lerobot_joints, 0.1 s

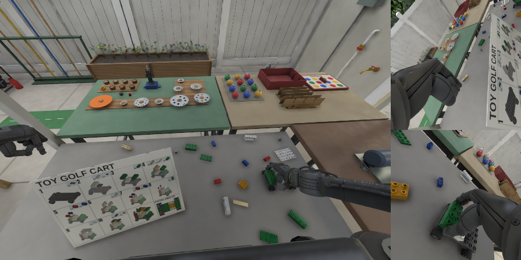R joints 52 88 -102 121 8 -33 84, 356 -373 818, -2 0 -100, 100 -1 -2, 57, tips 13 6 105, 20 75 106, 6 75 105, -9 36 47, -18 35 42. L joints 113 106 -100 117 105 -70 -24, 375 419 1093, 0 0 -100, -82 58 0, 0, tips 18 -37 67, 15 -40 105, 5 -37 63, -8 -34 56, -19 -32 50. Torso joints 766. Base. Head -4 49. Camera 130 -6 1433, 66 -5 -75, -7 -100 0
{"right_j1.pos": 52.1, "right_j2.pos": 88.5, "right_j3.pos": -102.2, "right_j4.pos": 121.0, "right_j5.pos": 7.9, "right_j6.pos": -33.2, "right_j7.pos": 84.0, "right_grip.pos": 71, "right_thumb_x.pos": 12.7, "right_thumb_y.pos": 5.5, "right_thumb_z.pos": 104.8, "right_index_x.pos": 20.5, "right_index_y.pos": 75.5, "right_index_z.pos": 105.6, "right_middle_x.pos": 5.5, "right_middle_y.pos": 75.5, "right_middle_z.pos": 105.1, "right_ring_x.pos": -8.9, "right_ring_y.pos": 35.8, "right_ring_z.pos": 46.6, "right_little_x.pos": -18.4, "right_little_y.pos": 34.8, "right_little_z.pos": 42.4, "left_j1.pos": 113.2, "left_j2.pos": 106.1, "left_j3.pos": -99.6, "left_j4.pos": 117.1, "left_j5.pos": 104.8, "left_j6.pos": -70.1, "left_j7.pos": -24.5, "left_grip.pos": 0, "left_thumb_x.pos": 17.9, "left_thumb_y.pos": -37.3, "left_thumb_z.pos": 67.3, "left_index_x.pos": 14.8, "left_index_y.pos": -40.1, "left_index_z.pos": 104.6, "left_middle_x.pos": 4.9, "left_middle_y.pos": -36.8, "left_middle_z.pos": 62.7, "left_ring_x.pos": -8.5, "left_ring_y.pos": -33.7, "left_ring_z.pos": 55.9, "left_little_x.pos": -18.9, "left_little_y.pos": -32.3, "left_little_z.pos": 49.9, "t1.pos": 765.7, "forward.pos": 0.0, "left.pos": 0.0, "turn_left.pos": 0.0, "pan.pos": -4.3, "tilt.pos": 48.8}

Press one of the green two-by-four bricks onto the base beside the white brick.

{"right_j1.pos": 51.5, "right_j2.pos": 87.5, "right_j3.pos": -102.4, "right_j4.pos": 119.8, "right_j5.pos": 6.4, "right_j6.pos": -32.9, "right_j7.pos": 85.5, "right_grip.pos": 53, "right_thumb_x.pos": 15.6, "right_thumb_y.pos": 43.5, "right_thumb_z.pos": 95.6, "right_index_x.pos": 18.9, "right_index_y.pos": 55.8, "right_index_z.pos": 104.5, "right_middle_x.pos": 5.2, "right_middle_y.pos": 54.6, "right_middle_z.pos": 101.1, "right_ring_x.pos": -9.1, "right_ring_y.pos": 36.0, "right_ring_z.pos": 46.3, "right_little_x.pos": -18.1, "right_little_y.pos": 34.7, "right_little_z.pos": 42.4, "left_j1.pos": 113.2, "left_j2.pos": 106.1, "left_j3.pos": -99.6, "left_j4.pos": 117.1, "left_j5.pos": 104.8, "left_j6.pos": -70.1, "left_j7.pos": -24.5, "left_grip.pos": 0, "left_thumb_x.pos": 18.5, "left_thumb_y.pos": -37.8, "left_thumb_z.pos": 68.0, "left_index_x.pos": 14.8, "left_index_y.pos": -40.2, "left_index_z.pos": 104.9, "left_middle_x.pos": 4.9, "left_middle_y.pos": -36.4, "left_middle_z.pos": 62.7, "left_ring_x.pos": -8.4, "left_ring_y.pos": -33.8, "left_ring_z.pos": 56.0, "left_little_x.pos": -18.5, "left_little_y.pos": -32.3, "left_little_z.pos": 50.4, "t1.pos": 765.7, "forward.pos": 0.0, "left.pos": 0.0, "turn_left.pos": 0.0, "pan.pos": -4.3, "tilt.pos": 48.8}
